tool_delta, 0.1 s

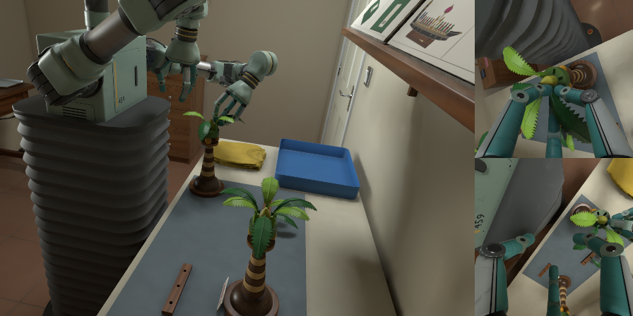R -148 264 962, -13 99 7, 99 13 -7, 70, tips 0 -43 147, 37 21 147, -37 21 146. L -24 377 1061, -54 80 -27, 0 32 95, 3, tips 0 9 145, 9 -6 146, -8 -4 145. Base. Camera 648, 4 43 90, 100 -10 0

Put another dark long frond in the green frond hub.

R500500500500500500501i500500500m500500500 L498501500499501502505t500504500i503499500m497498500 B500500500
